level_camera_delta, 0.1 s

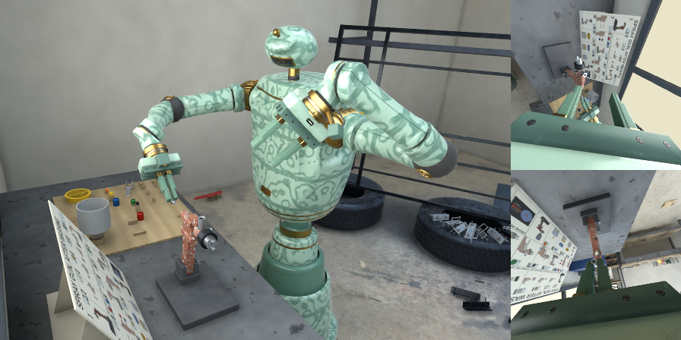R -210 485 984, 41 63 -66, 85 0 53, 7. L 35 274 778, -71 71 -4, -68 -70 -22, 52. Base. Camera 708, 2 37 93, 100 -4 0

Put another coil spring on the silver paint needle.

R509501488500500500493 L500500500 B500500500
